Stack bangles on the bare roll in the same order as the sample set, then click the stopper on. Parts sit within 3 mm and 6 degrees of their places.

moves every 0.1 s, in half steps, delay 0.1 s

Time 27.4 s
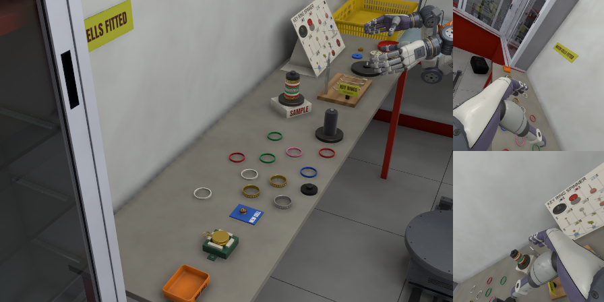C534 R653703782425528439437501578096t515488623i521606624m504606625r487607622l472604602e732765817 L619676654417531546549500587096t515512623i521394624m504394625r487393622l472396602e714691590

hold
B500501500
B500505500
B500510500
B500515500
B500520500
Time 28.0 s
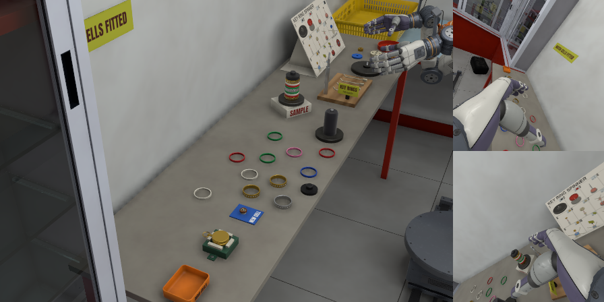C534 R652703781425527439437501578096t515488623i521606624m504606625r487607622l472604602e731765815 L619675653417531546549500587096t515512623i521394624m504394625r487393622l472396602e713691588

B500525500
B500530500
B500534499
B500538499
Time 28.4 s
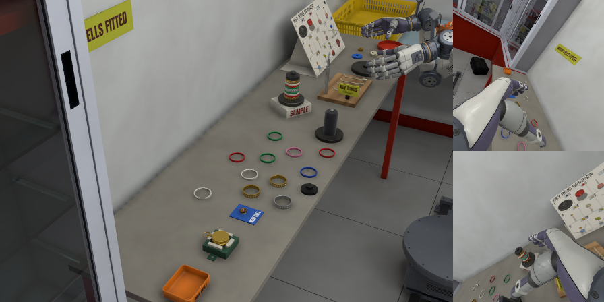C534 R647703772425528439437501578096t515488623i521606624m504606625r487607622l472604602e726765806 L614676644417532546549500587096t515512623i521394624m504394625r487393622l472396602e709691579

B501543500
B501547500
B500551499
B500554499
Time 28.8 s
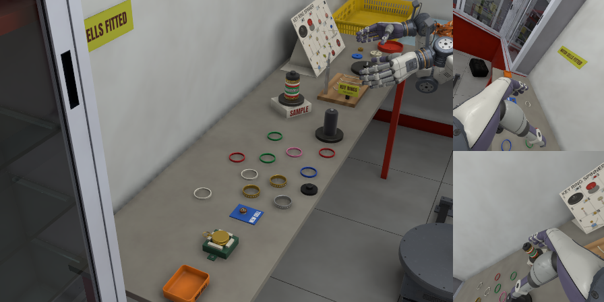C534 R639703756425528440437501578096t515488623i521606624m504606625r487607622l472604602e718765791 L605676628417532546549500587096t515512623i521394624m504394625r487393622l472396602e700691564

B500557500
B500561500
B500564499
B500567499
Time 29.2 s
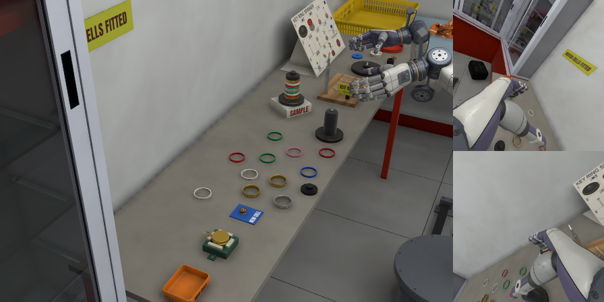C534 R627703735425528440437501578096t515488623i521606624m504606625r487607622l472604602e706765770 L594675607417531547549500587096t515512623i521394624m504394625r487393622l472396602e688691543

B500569499
B500572500
B500572500
B500574499
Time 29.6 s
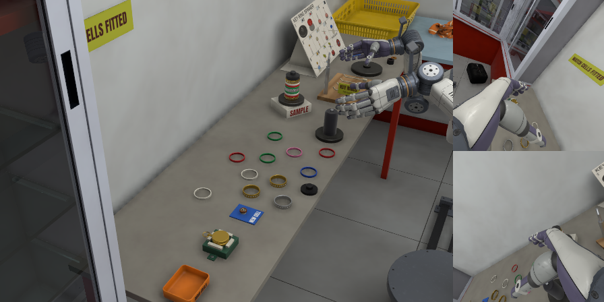C534 R613703710425528440438501578096t515488623i521606624m504606625r487607622l472604602e692765744 L579676582417532547549500587096t515512623i521394624m504394625r487393622l472396602e674691517

B500575499
B500576499
B500578500
B500577499
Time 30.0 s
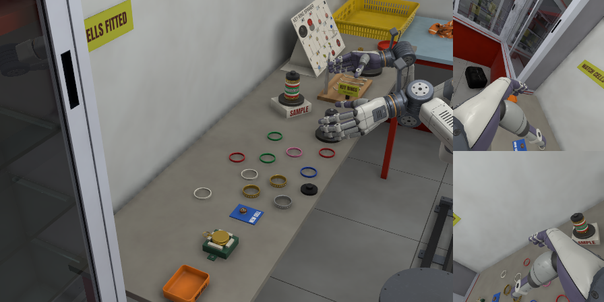C534 R598703682425528440438501578096t515488623i521606624m504606625r487607622l472604602e677765716 L564676554417532547550500587096t515512623i521394624m504394625r487393622l472396602e658691489

B500577499
B499576499
B499575500
B500575500
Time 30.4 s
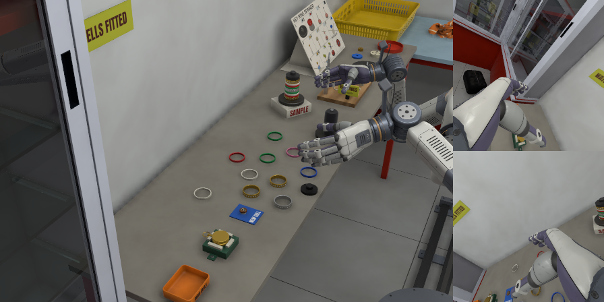C534 R582703654425528440438501578096t515488623i521606624m504606625r487607622l472604602e662765688 L548676526418532547550500587096t515512623i521394624m504394625r487393622l472396602e642691461

B500573499
B500571499
B500570499
B499567500
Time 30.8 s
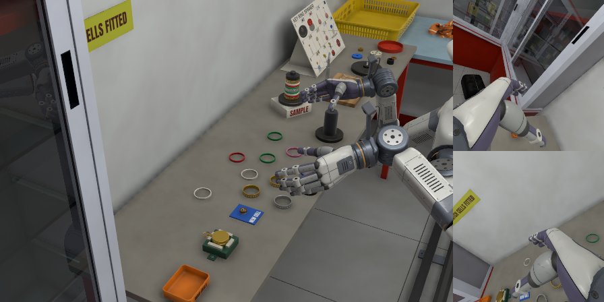C534 R567703626425528440438501579096t515488623i521606624m504606625r487607622l472604602e647765661 L532676499418532547550500587096t515512623i521394624m504394625r487393622l472396602e627691434

B499565500
B500562499
B500559499
B499555499
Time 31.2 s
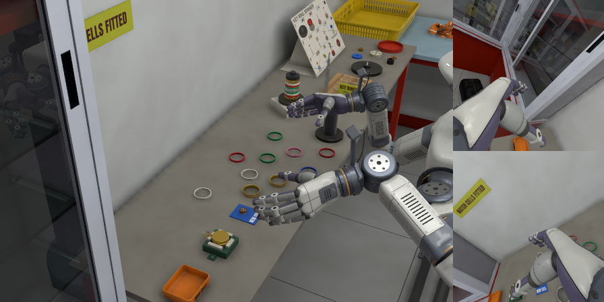C534 R554703602425528440438501579096t515488623i521606624m504606625r487607622l472604602e633765636 L519676474418531547550500587096t515512623i521394624m504394625r487393622l472396602e613691409

B499552500
B500548500
B500544500
B499540499
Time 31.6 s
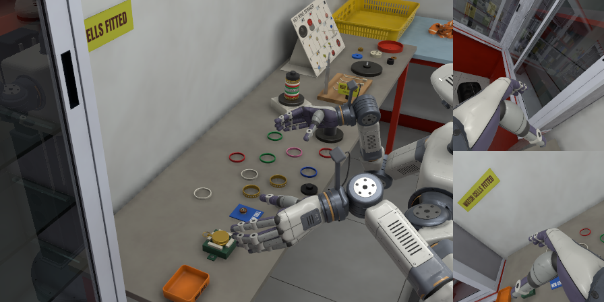C534 R544703583424528441438501579096t515488623i521606624m504606625r487607622l472604602e623765617 L509676455418531548550500587096t515512623i521394624m504394625r487393622l472396602e602691390

B499534499
B500530500
B500526500
B500521500
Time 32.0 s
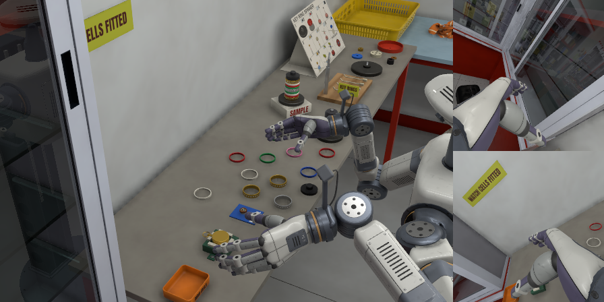C534 R536703569424528441439501579096t515488623i521606624m504606625r487607622l472604602e616765604 L501676442418531548550500586096t515512623i521394624m504394625r487393622l472396602e595691377

B500516500
B500511500
B500506500
hold
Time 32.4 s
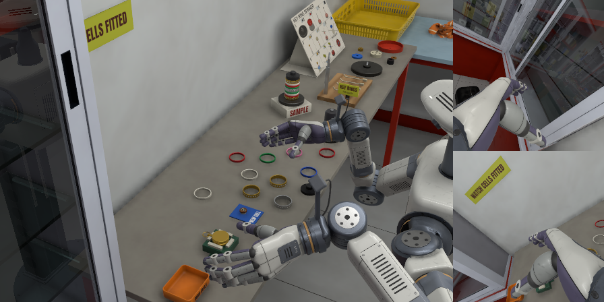C534 R532703563424528441439501579096t515488623i521606624m504606625r487607622l472604602e612765597 L497676435418531548550500586096t515512623i521394624m504394625r487393622l472396602e591691370

hold
hold
Ri499500500m500495500r500499500
Ri497500500m500471496r500482501l500495503
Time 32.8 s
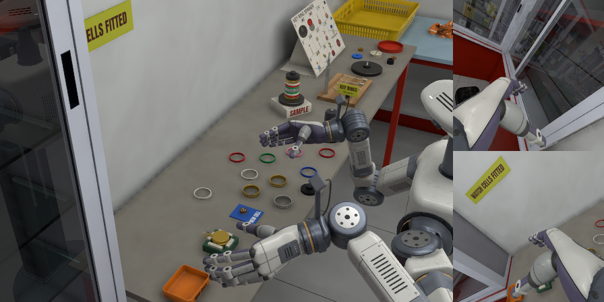C534 R533703563424528441438501579096t515488623i521606624m504606625r487607622l472604602e612765597 L497676436418531548550500586096t515512623i521394624m504394625r487393622l472396602e591691370

Ri495500500m501447477r501452490l503467506
Ri495500500m502448460r502438461l507440489
Rm502469456r502457449l507443460
Rm501489472r501483462l502471455
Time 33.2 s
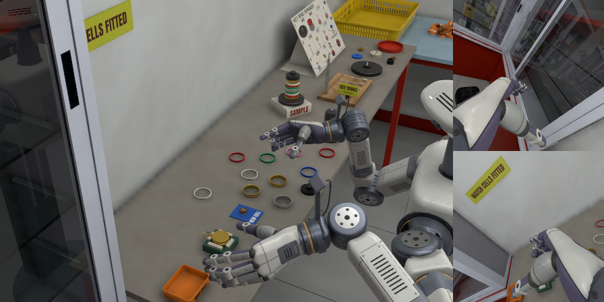C534 R532703563424528441438501579077t515488623i516605624m505554603r488557609l476568608e612765597 L497676435418531548550500586096t515512623i521394624m504394625r487393622l472396602e591691370

Rr501498481
Rm500499496l500501489
Rr500500495l501500495
Rl501500497
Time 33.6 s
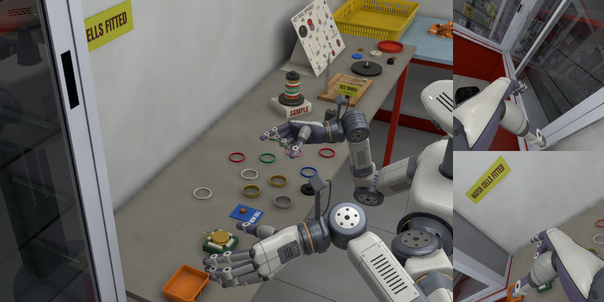C534 R532703563424528441438501579072t515488623i515605624m506543575r490540568l478539562e612765597 L497676435418531548550500586096t515512623i521394624m504394625r487393622l472396602e591691370

Rr500500499
hold
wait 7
R507508521t500509502i500490502
R513518546t500512502
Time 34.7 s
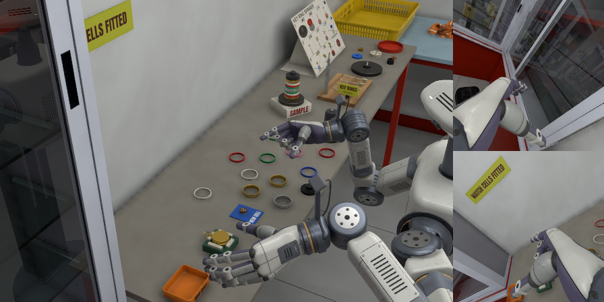C534 R533703563424528441438501579071t515488623i515605624m506543574r490540566l479539560e612765597 L497676435418531548550500586096t515512623i521394624m504394625r487393622l472396602e591691370

R520532570501506496500t500507501i500491501
R525542584503514492500t500503500i500495500
R528552587504522487500t500502500
R527558585506526483500t500503500
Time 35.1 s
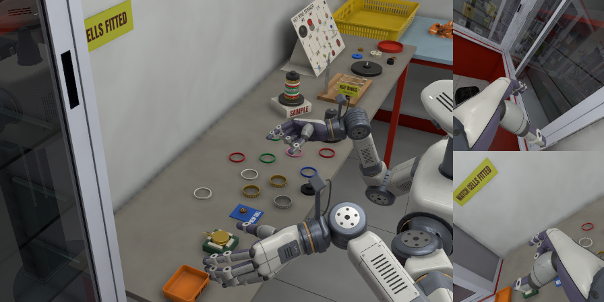C534 R537711578422532446444502583055t515498625i515593625m506543574r490540566l479539560e624768601 L497676435418531548550500586096t515512623i521394624m504394625r487393622l472396602e591691370

R527566583507530482500t500499500i500499500
R527570580506530480500t500505501i500493501m500500499r500500499l500500499e563508511
R525572575506532480500t500502500i499500500m500501500r500500499l501500500e556506507
R523572573507532479500t500507500i500493500m500500499l500500499
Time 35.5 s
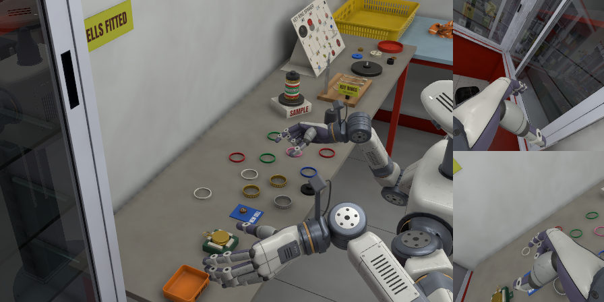C534 R543725597418544465463505593050t515501625i515589626m506543574r490540566l479539559e638770604 L497676435418531548550500586096t515512623i521394624m504394625r487393622l472396602e591691370

R523576570507532479500t500513500i501487500m500500497r500500497l500500498
R521578568507532479500t499498499i500503499m500500501r500500501l500500501
R520580570509532480500r500500501l500500501
R517580567507530482500t500492499i500511499m500500502e534506492
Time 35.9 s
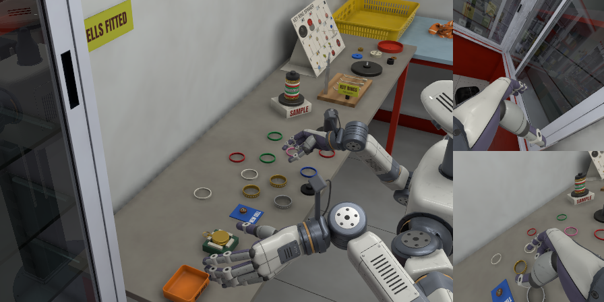C534 R547742612420558487486503599043t515507625i515585626m506543573r490540565l479539559e648772603 L497676435418531548550500586096t515512623i521394624m504394625r487393622l472396602e591691370

R516584565506528483500i500504500e533506491
R514582561505524485500e528506489
R509572547503518489500e521508488
R502556531503510494500e516508490
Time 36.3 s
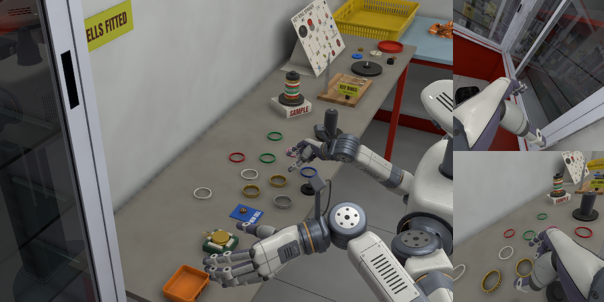C534 R551759626426567504505500600052t515501624i515593625m506543574r490540566l478539559e655773601 L497676435418531548550500586096t515512623i521394624m504394625r487393622l472396602e591691370

R500534514e507506493
Re503502497
hold
hold
hold
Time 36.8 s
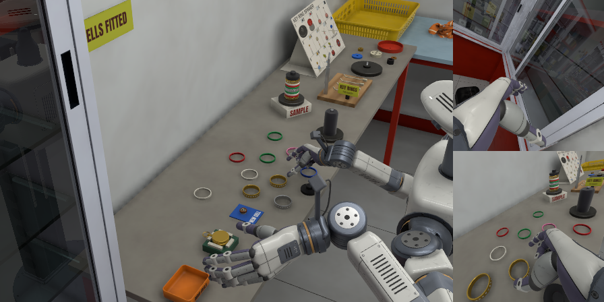C534 R551765629427568506508499600052t515501624i515592625m506543574r490540566l478539559e657774599 L497676435418532548550500586096t515512623i521394624m504394625r487393622l472396602e591691370

hold
R492510500i500499500
R483524500
R477536500
R475544500
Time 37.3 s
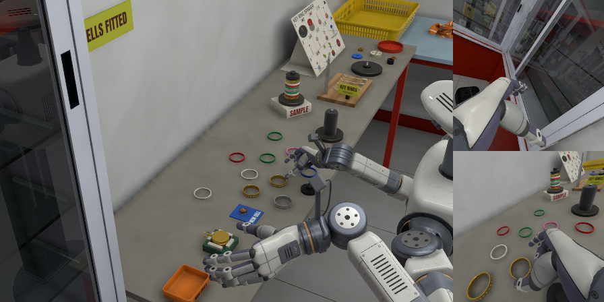C534 R549768629427568506508499600051t515501624i515592625m506543574r490540566l478539559e656775598 L497676435418531548550500586096t515512623i521394624m504394625r487393622l472396602e591691370

R476544498
R479540498e493506490
R487532498e497502494
R492526500
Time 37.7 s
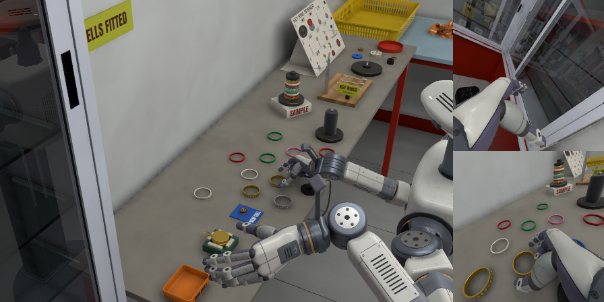C534 R544777629427568506508499600051t515501624i515592625m506543574r490540566l478539559e654777595 L497676435418532548550500586096t515512623i521394624m504394625r487393622l472396602e591691370

R497520500
R500516500
hold
R500506500t498501500
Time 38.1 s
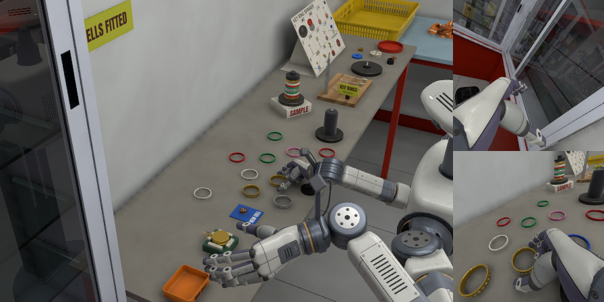C534 R544781629427568506508499600052t517501624i515592625m506543574r490540566l478539559e655778594 L497676435418531548550500586096t515512623i521394624m504394625r487393622l472396602e591691370

hold
Rt497501500l501500500
Rt498507500i500494500
Rt498502500i500498500
R499502501t498507500i500494500m500500498r500500499l500500499
Rt498508500i500493500m500500497r500500497l500500497
Rm500500497
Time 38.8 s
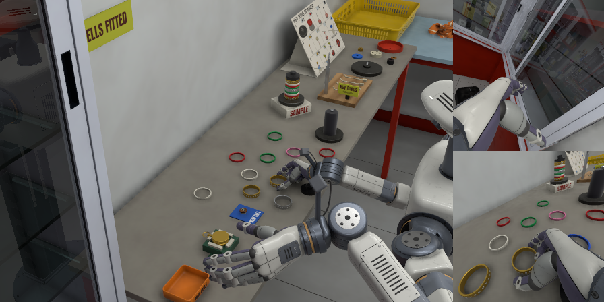C534 R544781629427568506508499600047t517504624i515589625m506543574r490540566l479539559e655778594 L497676435418531548550500586096t515512623i521394624m504394625r487393622l472396602e591691370

Rt498508500i500494500m500500497r500500497l500500497
Rt498508500i500494500m500500497r500500497
Ri500494500m500500497l500501498
Rt498507500i500494500m500500497r500501498l501501498
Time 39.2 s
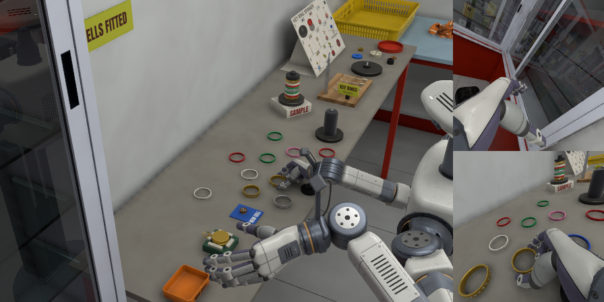C534 R543780629427568506508499600038t517510624i515582625m506544570r490540562l479539556e655778594 L497676435418531548550500586096t515512623i521394624m504394625r487393622l472396602e591691370

Rm500500497r500501498l500501498
Ri500494500m500501498
Rr500501498
hold
R500502500
R503492503
R507478510
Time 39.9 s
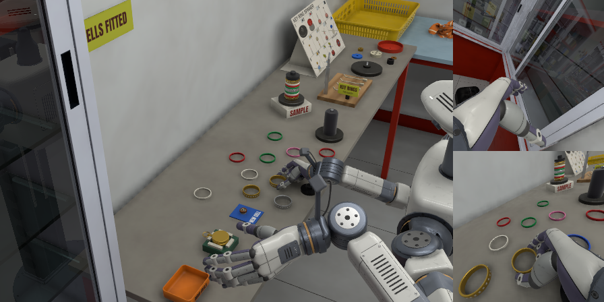C534 R543780629427568506508499600037t517511625i515582626m506544566r490541558l478541553e655778594 L497676435418531548550500586096t515512623i521394624m504394625r487393622l472396602e591691370

R519460526500504500500
R532450542500506500500t501507499
R543448556500508500500e521474536
R552450569500512500500e526472539
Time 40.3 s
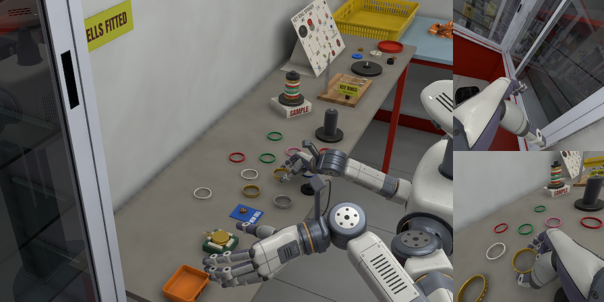C534 R547774634427568508510499600037t515511625i515582626m506544566r490541558l478541553e656776597 L497676435418531548550500586096t515512623i521394624m504394625r487393622l472396602e591691370

R557452576500514500500e528472534
R558458577500516500500e525474529
R557460576500518500500t502506500e525474526
R558462577501518499500
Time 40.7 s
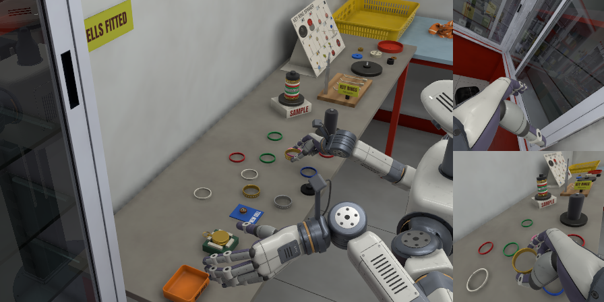C534 R559764649428568515519499598037t515512624i515582626m506544566r490541558l478541553e661770605 L497676435418531548550500586096t515512623i521394624m504394625r487393622l472396602e591691370

R558464577501518499500
R561466580500518500500
R561468580500518500500e518476522
R559468579500520500500e517474523
